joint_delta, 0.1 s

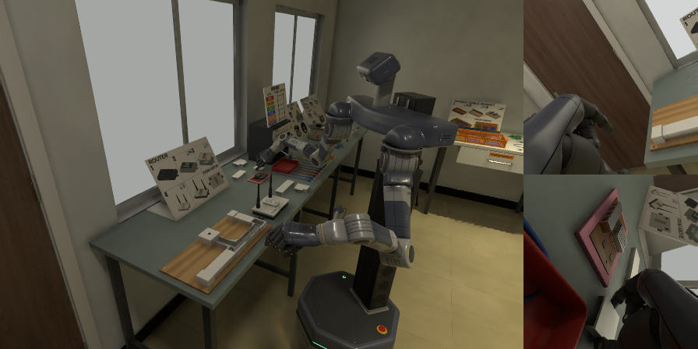R joints 96 45 -35 51 72 -78 -130, 316 -694 774, 39 -44 -81, 74 67 0, 22, tips 14 23 124, 15 75 125, 6 44 69, -10 40 61, -21 39 55. L joints 64 38 -33 93 73 -72 -36, 548 342 978, 45 -30 -84, -79 32 -53, 32, tips 15 -14 125, 15 -79 125, 6 -43 74, -10 -40 66, -21 -39 60. Torso joints 534. Base. Camera 796 1005 1530, -25 -87 -41, -96 27 3

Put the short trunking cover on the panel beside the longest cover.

R502506502518497488519485t503529491i504468490m500500497r500500497l500501498 L500500500500500500500501t500500500i500500500m500500500r500500500l500500500 B500500500
